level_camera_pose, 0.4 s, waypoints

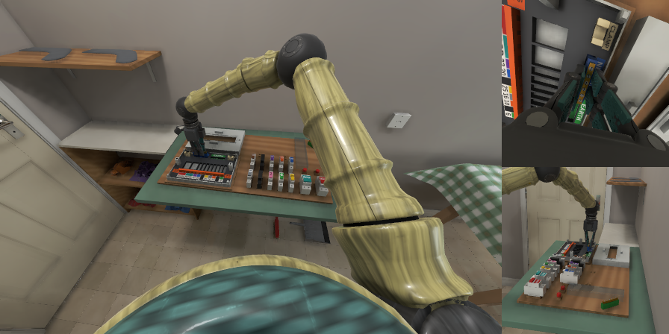R -263 559 656, 1 100 -1, 14 1 99, 13. Base. Head -12 46. Camera 628, 0 72 69, 100 0 0
R434640414501600499514501599013 B500500500 E500500

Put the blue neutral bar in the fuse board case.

R434641414501600498514502599000
